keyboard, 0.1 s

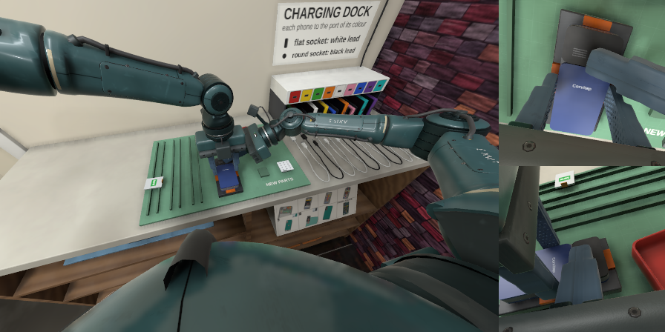R -66 345 350, -87 45 -20, -23 0 97, 0. L -68 349 314, 1 100 0, 96 0 26, 49. Base. Head -15 47. Camera 395, 0 73 68, 100 0 0

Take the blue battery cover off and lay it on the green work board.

L> x10
